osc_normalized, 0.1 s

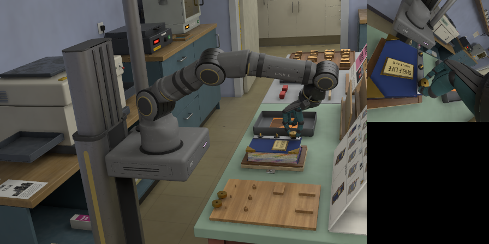R 498 -6 71, 0 0 -100, -82 57 0, 10, tips 13 23 104, 13 55 106, 5 37 61. Base. Camera 635 -1274 588, -34 88 -34, 94 32 -10

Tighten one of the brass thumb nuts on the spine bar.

[0.000, 0.000, 0.000, -0.002, 0.000, -0.320, 1.00, 0.000, 0.000, 0.000, 0.002, -0.007, -0.001, 0.000, 0.000, -0.008, 0.000, 0.000, 0.000]
